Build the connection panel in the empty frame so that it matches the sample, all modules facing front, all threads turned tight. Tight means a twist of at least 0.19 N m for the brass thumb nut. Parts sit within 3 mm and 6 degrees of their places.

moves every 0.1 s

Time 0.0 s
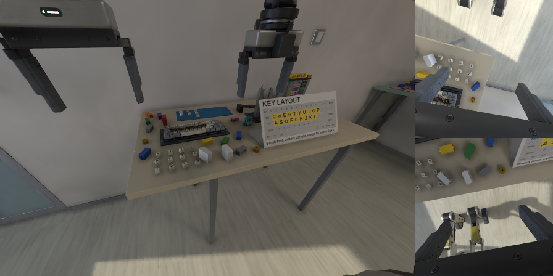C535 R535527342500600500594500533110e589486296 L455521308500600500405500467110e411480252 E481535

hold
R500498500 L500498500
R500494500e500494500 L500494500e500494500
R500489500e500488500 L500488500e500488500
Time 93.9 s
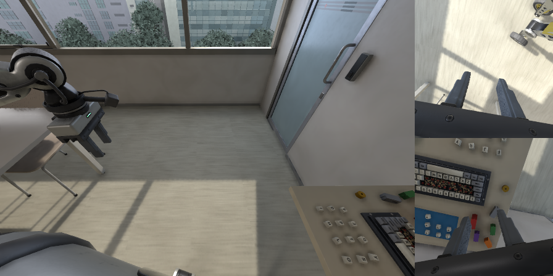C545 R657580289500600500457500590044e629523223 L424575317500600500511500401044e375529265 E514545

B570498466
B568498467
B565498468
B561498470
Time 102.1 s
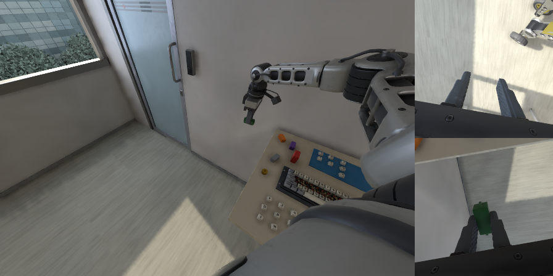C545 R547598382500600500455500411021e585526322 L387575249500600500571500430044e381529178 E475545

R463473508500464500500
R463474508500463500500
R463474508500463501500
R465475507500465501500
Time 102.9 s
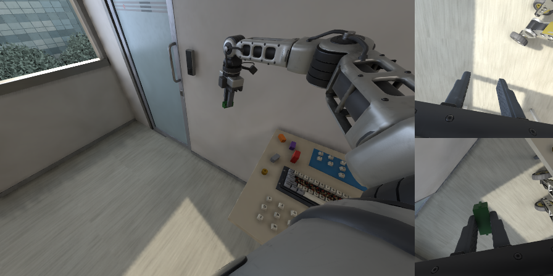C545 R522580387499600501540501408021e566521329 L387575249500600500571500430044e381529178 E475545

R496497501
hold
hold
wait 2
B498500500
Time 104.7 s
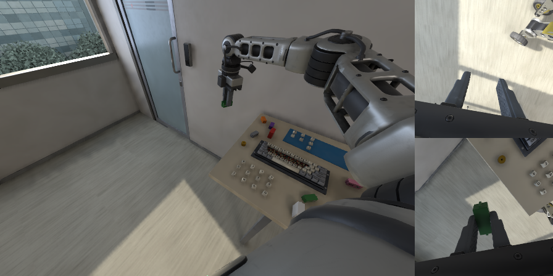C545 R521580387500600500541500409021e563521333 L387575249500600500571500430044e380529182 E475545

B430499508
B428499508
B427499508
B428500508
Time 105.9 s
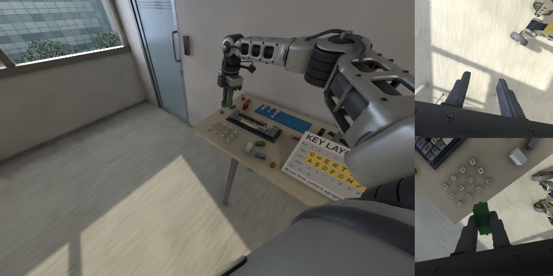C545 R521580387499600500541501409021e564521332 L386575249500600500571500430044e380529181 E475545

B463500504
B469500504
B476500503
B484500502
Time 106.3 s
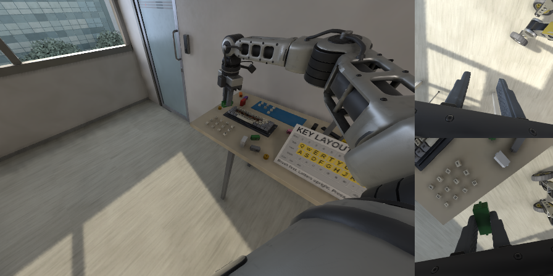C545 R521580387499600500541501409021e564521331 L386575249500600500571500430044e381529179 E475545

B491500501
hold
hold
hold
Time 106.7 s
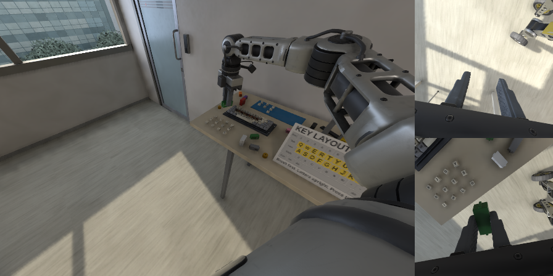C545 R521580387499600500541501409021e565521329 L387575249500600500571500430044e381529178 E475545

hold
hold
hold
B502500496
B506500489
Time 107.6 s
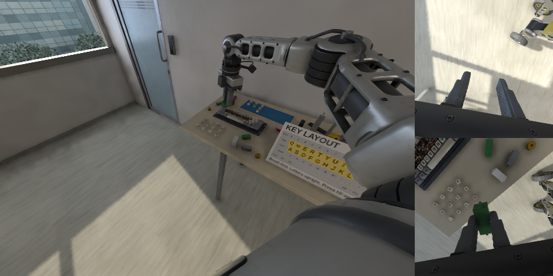C545 R521580387499600500541501409021e563521330 L386575250500600500571500430044e383529175 E475545

B528499447
B531498440
L500500501 B534498434
R501501501 B536497429
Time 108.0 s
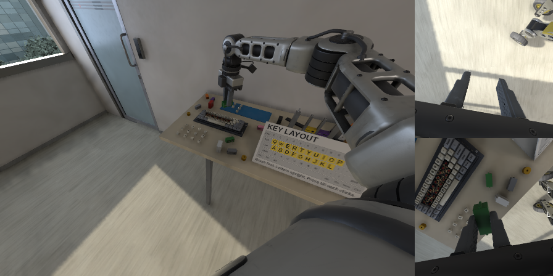C545 R521580387499600500541501409021e563521329 L386575250500600500571500430044e383529173 E475545

L501500501 B538497425
R501500500 B540497421
B542497419
B543497418
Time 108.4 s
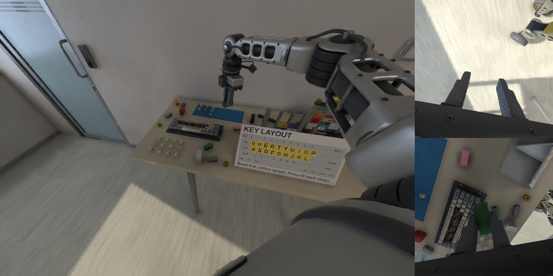C545 R522580387499600500541501409021e565521329 L387575250500600500571500430044e381529179 E475545

B543497418
B542497418
B541497419
B539497422
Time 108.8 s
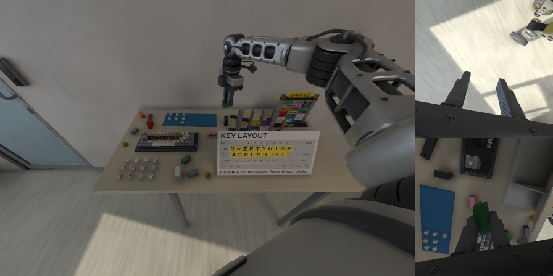C545 R522580387499600500541501409021e563521329 L387575250500600500571500430044e383528173 E475545

B538497426
B536497431
B533498436
B529499442
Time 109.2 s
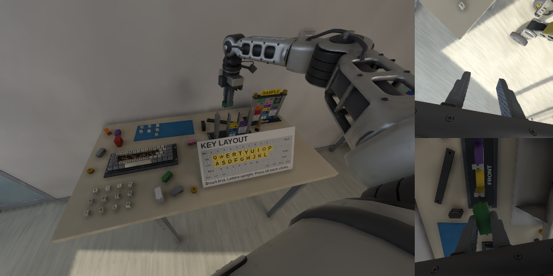C545 R522580387499600500541500409021e564521329 L387575250500600500571500430044e383528174 E475545

B526499449
R499500499 B523499456
R499500500 L500500499 B519499464
B514500473
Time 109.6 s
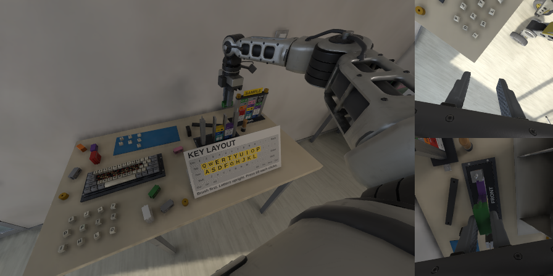C545 R521580387499600500541500409021e565521329 L387575250500600500571500430044e381528178 E475545

B509500482
R499499499 B504500491
L500500499
hold
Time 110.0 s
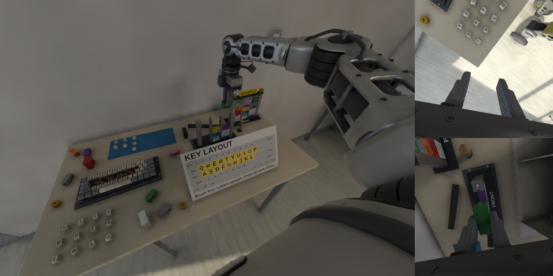C545 R521580387499600500541500409021e565521329 L387575249500600500571500430044e381529178 E475545

hold
hold
R500501501
R502505502500501500500
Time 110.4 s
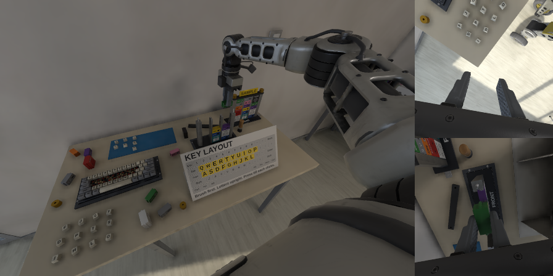C545 R521580387499600500541500409021e565521329 L387575249500600500571500430044e381529178 E475545

R503511503
R504519505500501500500
R503524505500502499500
R502522503
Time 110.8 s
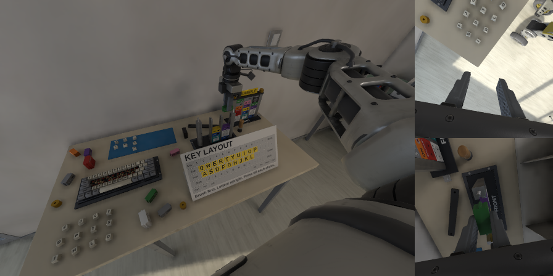C545 R522589389500600500538500408021e563524330 L387575249500600500571500430044e381529178 E475545

R501516500500500500500
R500508500
hold
hold
hold
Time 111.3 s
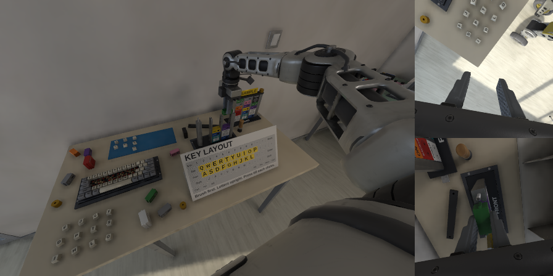C545 R523592389500600500539500408021e563526330 L387575249500600500571500430044e381529178 E475545

R500503499
R500506499500501500500
R500508500
R500507500
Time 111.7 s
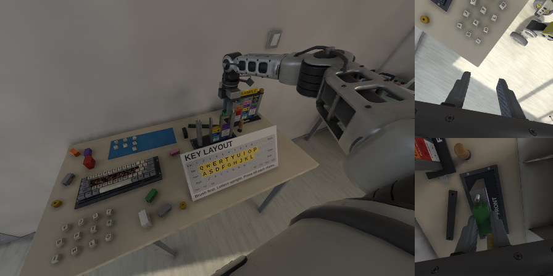C545 R522594389500600500538500407021e563527330 L387575249500600500571500430044e381529178 E475545

hold
hold
R500500500
hold
R500501500
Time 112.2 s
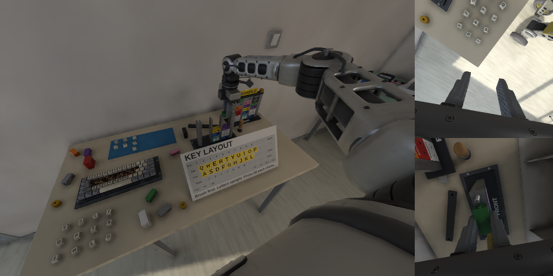C545 R522595389500600500538500407021e563528330 L387575249500600500571500430044e381529178 E475545

R500508500
R500517500
R500527500
R500532500
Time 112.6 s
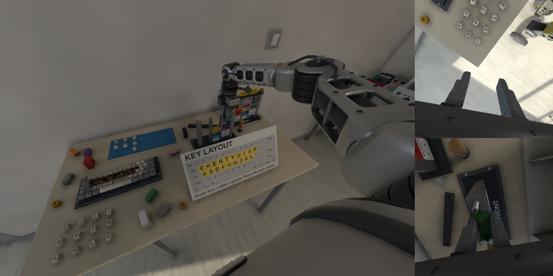C545 R522604389500600500538500407021e561531330 L387575249500600500571500430044e381529178 E475545

R500527500
R500518500
R500508500
hold
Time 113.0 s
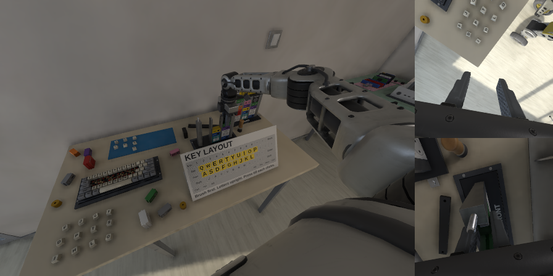C545 R522610389500600500538500407021e560535330 L387575249500600500571500430044e381529178 E475545

R500500500
hold
R500500500500500500523
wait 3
R500499500
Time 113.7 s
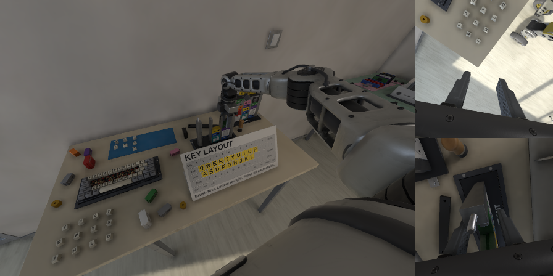C545 R522610389500600500538500407044e560535330 L387575249500600500571500430044e381529178 E475545

R500492500
R500482500
R500467500
R500453500
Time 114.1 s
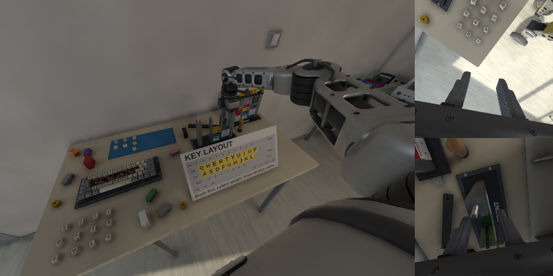C545 R522603389500600500538500407044e562532330 L387575249500600500571500430044e381529178 E475545

R499442498500499500500
R496440494500497500500
R483455477500490500500e509475497
R470475459499483500500e510482496
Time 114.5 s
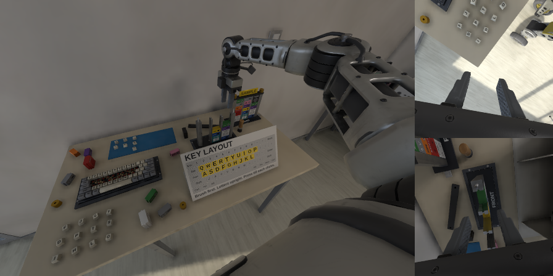C545 R519580385500600501544501410044e566521329 L387575250500600500571500430044e381529178 E475545

R462493449499478499500e506491497
R461503447500477499500e501497499
R460508446500477500500e495499501
R460509446499476501500e488500503
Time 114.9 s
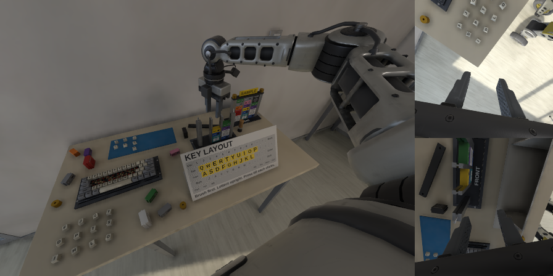C545 R503579362501600501571500430044e567518329 L387575249500600500571500430044e381529178 E475545

R459509446499476500500e482501504
R459509446499477500500e477499504
R460510446499477500500
R461509446499477500500
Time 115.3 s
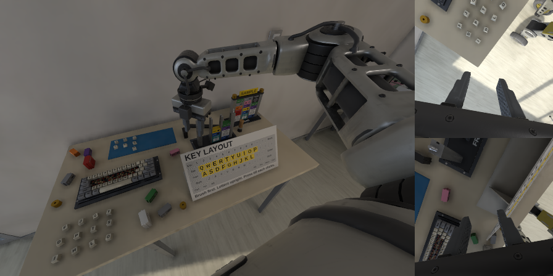C545 R486582339501600500591499458044e557517330 L387575249500600500571500430044e381529178 E475545

R460509447500477501500
R460509447500477501500
R461509446500477500500
R461508446499477500500
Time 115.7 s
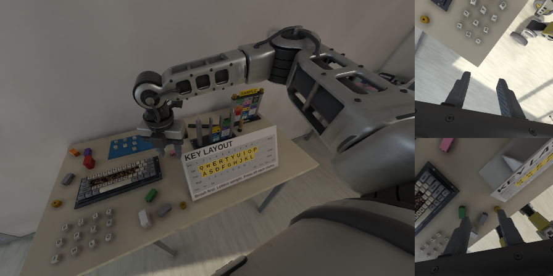C545 R469586316500600501600500492044e538519330 L387575249500600500571500430044e381529178 E475545

R460509447499476500500
R461512448500476500500e448505484
R463520450500474501500
R468529456500473501500
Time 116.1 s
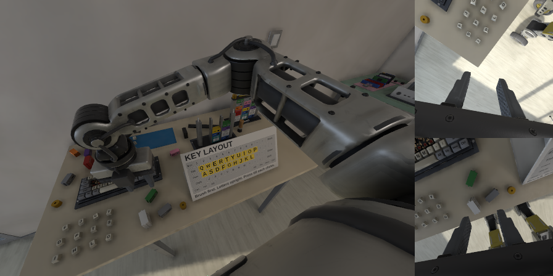C545 R452592293500600500596500529044e516523323 L387575250500600500571500430044e381529178 E475545

R480540473500476500500
R492545490500481500500
R499538499500489501500
R501525501500496501500
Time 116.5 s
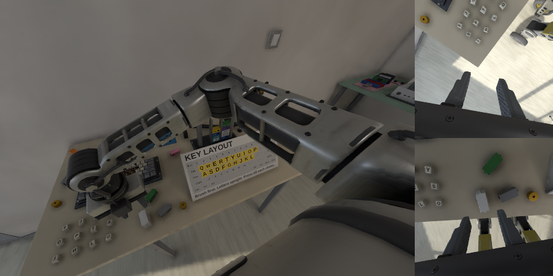C545 R447608286501600501584499554044e508533318 L387575249500600500571500430044e381529178 E475545

R500512501500499500500
hold
hold
R501500500
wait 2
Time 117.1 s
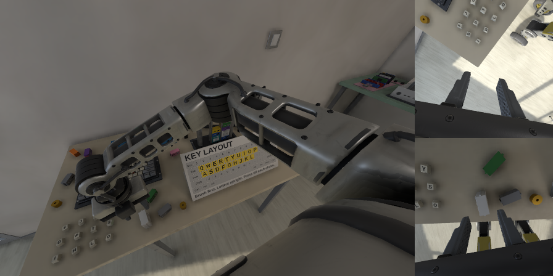C545 R447612286500600500583500555044e507535318 L387575249500600500571500430044e381529178 E475545

R499508500
R499517500
R499528500
R499533500499501501500
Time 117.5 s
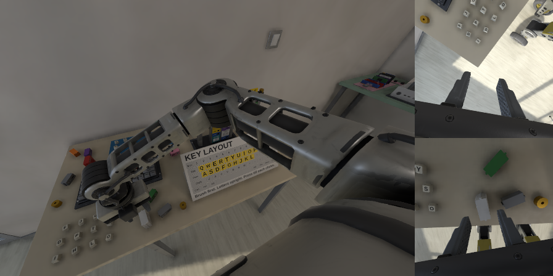C545 R447619286500600500583499555044e506539317 L387575249500600500571500430044e381529178 E475545

R500529500
R500520500
R499510500
hold
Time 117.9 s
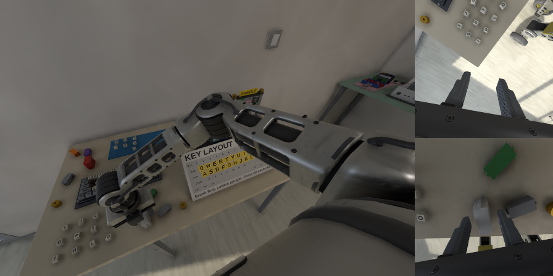C545 R447629286500600500584501554044e506544315 L387575249500600500571500430044e381529178 E475545

hold
hold
R501500500500500500460
R501500500500500500460
R500500500500500500460
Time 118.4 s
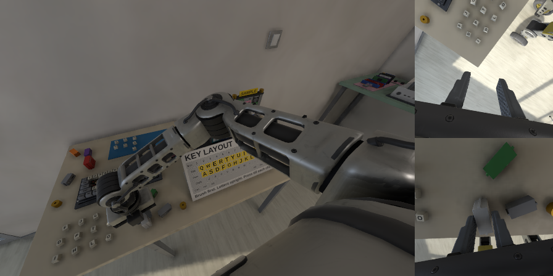C545 R447629286499600500584501555021e506544316 L387575249500600500571500430044e381529178 E475545

R500500500500500500490
R500500500500500500490
R500500500500500500490
R500496500
R500488500
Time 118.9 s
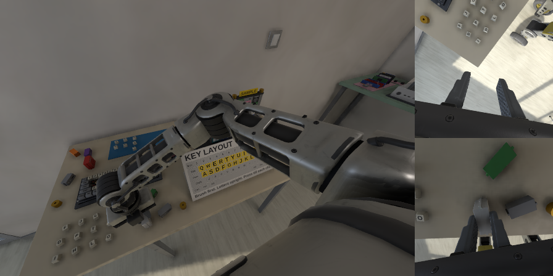C545 R447628286499600500584501555021e506544316 L387575249500600500571500430044e381529178 E475545

R500478504500505500500
R502468510500512500500
R506463524500518499500
R510465540500522499500
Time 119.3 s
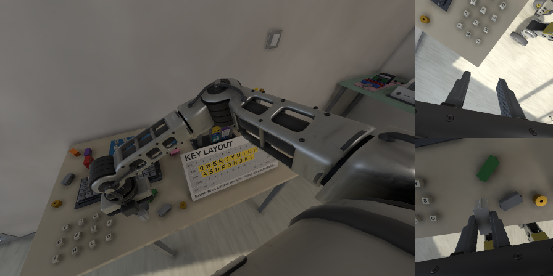C545 R448616291500600500591500541021e510537320 L387575250500600500571500430044e381529178 E475545

R512469552500523500500
R513472556500523500500
R514473557500523500500
R515474556500523500500
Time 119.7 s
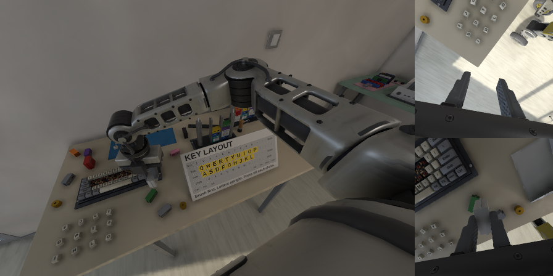C545 R453605311500600500599500511021e522530326 L387575249500600500571500430044e381529178 E475545

R516473556500523500500
R519473554500524499500
R522472552501524499500
R525471551501525500500
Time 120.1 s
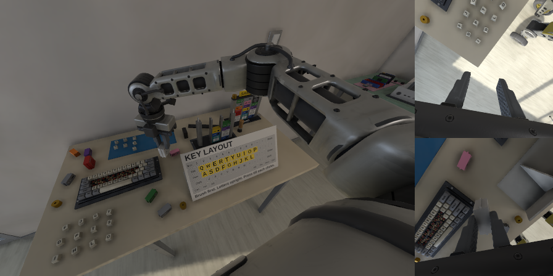C545 R461591338500600500596500472021e532524329 L387575249500600500571500430044e381529178 E475545

R529471549500525500500
R533471546500525500500
R536470543500526499500e522483500
R539469540500526499500
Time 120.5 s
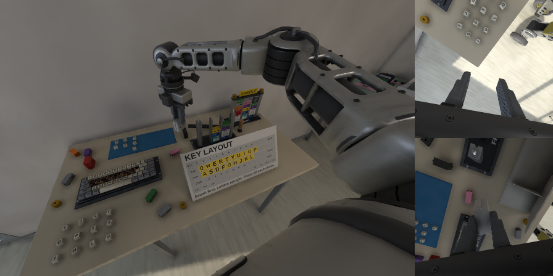C545 R475578358500600500578500438021e542518330 L387575249500600500571500430044e381529178 E475545

R541471539500526500500
R543474539500527500500
R539488534500525500500
R530512527501519499500
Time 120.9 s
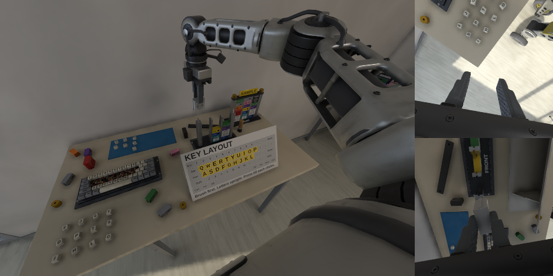C545 R493568374499600499549500413021e550515330 L387575249500600500571500430044e381529178 E475545

R519531517501512499500
R508535508
R502531502500501500500
R500524500
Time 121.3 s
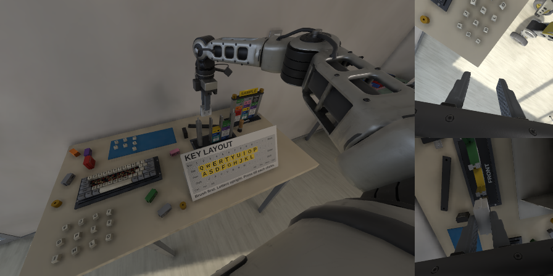C545 R498580379500600500539500408021e551521331 L387575249500600500571500430044e381529178 E475545

R499515499
hold
hold
hold
hold
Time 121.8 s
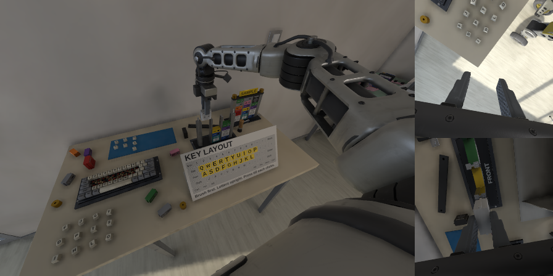C545 R498585379500600500539500408021e551523331 L387575249500600500571500430044e381529178 E475545

R499503501
R499507501
R499509500
R500508500
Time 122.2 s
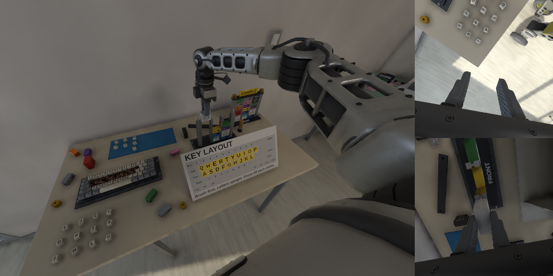C545 R497588379500600500539500408021e551524331 L387575249500600500571500430044e381529178 E475545

hold
R500501500
hold
hold
R500506500
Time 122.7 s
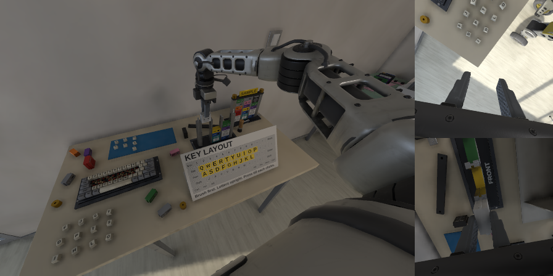C545 R497589379500600500539500408021e551524331 L387575250500600500571500430044e381529178 E475545

R500513500
R500523500
R500531500
R500535500
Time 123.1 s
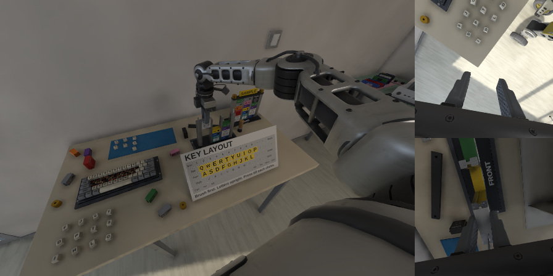C545 R497598379500600500539499408021e550529331 L387575250500600500571500430044e381529178 E475545

R500535500
R500532500
R500528500
R500521500
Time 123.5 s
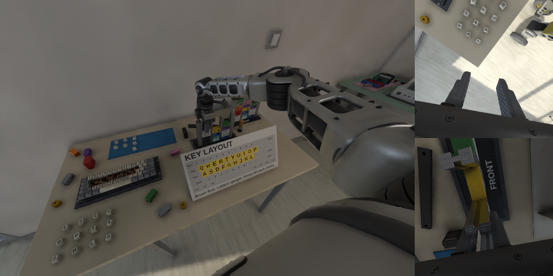C545 R497613379500600499539499408021e547536331 L387575249500600500571500430044e381529178 E475545

R500514500
R500506500
hold
R500500500
hold
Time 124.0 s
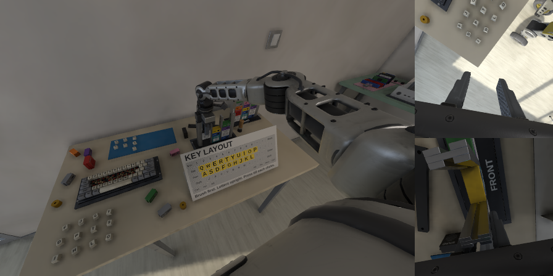C545 R497616379500600500539500408021e546538331 L387575249500600500571500430044e381529178 E475545

R500500500500500500523 L500500500500499500492
L498500502500495500500
R500498500 L495501504500490500500
R500492500 L490502507500481500500
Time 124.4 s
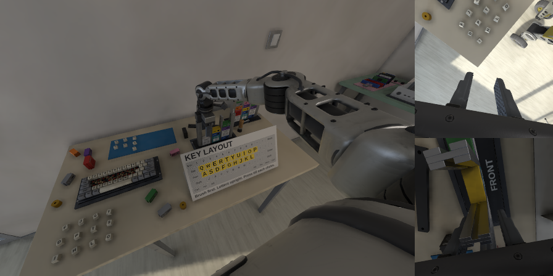C545 R497615379500600500539500408044e546538331 L386575250500600500576500435036e381528179 E475545

R500483500 L486502510500472500500
R500469500 L483502512500466500500
R499455500 L481503514500462500500
R500444500500501500500e508469501 L480503514500460500500e497500508
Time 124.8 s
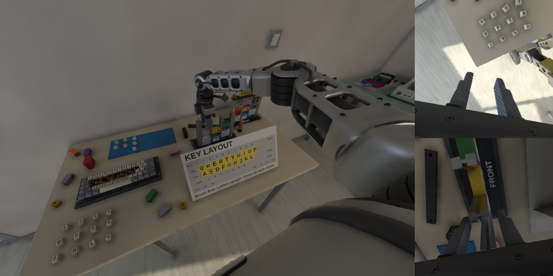C545 R497603379500600500539500408044e549532331 L379577255501600500598499478036e379528183 E475545

R502439499500503500500e509466499 L480503514500460501500e495499514
R511442492500505500500 L480503514500461501500e495498515
R522452482499506500500 L480503515500461500500
R536469471499507500500 L481504514500460500500
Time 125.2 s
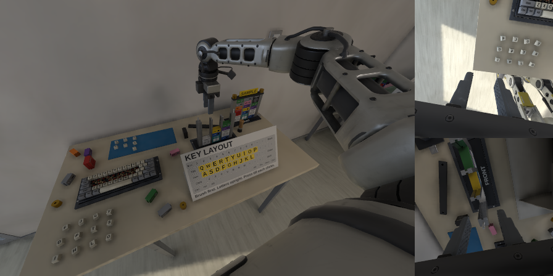C545 R501581376500600500534500406044e559518330 L371578261500600500596500530036e377527190 E475545

R546485464500507500500 L481503514500460501500
R551496460500507500500 L481502514500460501500
R552501459499506500500 L481503514500461500500
R552502458499506500500 L482503513500464500500
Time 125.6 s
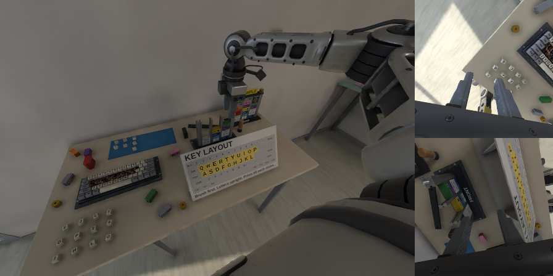C545 R523575359500600501523501403044e585517322 L362579267501600500557500582036e375528197 E475545

R552502458499506500500 L484502511500468501500e499497513
R552502458499506500500 L489502508500477501500e500496509
R551502460499506499500 L493501505501485501500
R546502463499506499500 L497501503
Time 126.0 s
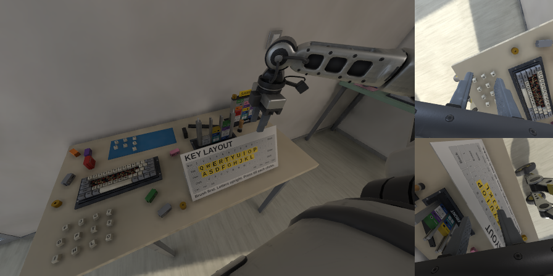C545 R545575341499600501515501401044e607523304 L356580271500600500523500597036e375526201 E475545

R540501468499505500500 L499500501500498500500
R530501477499504500500
R519501485
R509501493500501499500
